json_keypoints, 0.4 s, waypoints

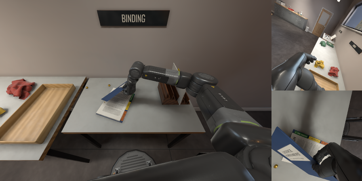R 519 -6 988, 52 65 -56, -46 -34 -82, 0, tips 16 39 124, 25 51 125, 7 51 124, -10 40 63, -21 38 54. L 236 468 1392, 84 28 -48, 34 -94 6, 96, tips 15 12 123, 21 -106 124, 4 -106 125, -13 -107 122, -28 -104 102. Base. Head -10 48. Camera 69 -12 1464, 66 -12 -74, -17 -98 0
{"right": {"points": [457.4, -84.5, 1054.6, 523.9, -2.9, 996.2, 514.8, -9.7, 979.7], "thumb": [15.8, 38.9, 123.6], "index": [24.6, 50.6, 125.2], "middle": [7.1, 50.8, 124.0], "ring": [-9.6, 39.7, 62.6], "little": [-20.8, 37.9, 54.1]}, "left": {"points": [136.0, 435.0, 1449.3, 256.1, 413.6, 1395.5, 216.5, 522.4, 1388.9], "thumb": [15.0, 12.0, 123.1], "index": [21.1, -105.7, 124.2], "middle": [3.9, -106.2, 125.3], "ring": [-12.6, -106.9, 121.5], "little": [-28.2, -104.4, 102.2]}, "base": [0.0, 0.0, 0.000], "head": [-0.175, 0.837]}

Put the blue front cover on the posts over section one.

{"right": {"points": [498.9, -90.8, 986.3, 520.7, 19.3, 942.7, 517.6, 11.0, 924.8], "thumb": [20.3, 72.4, 104.9], "index": [18.2, 32.7, 115.8], "middle": [4.2, 35.9, 114.6], "ring": [-9.8, 40.3, 63.1], "little": [-20.5, 38.0, 53.9]}, "left": {"points": [136.4, 435.3, 1449.0, 256.5, 414.0, 1395.3, 216.9, 522.8, 1388.8]}}
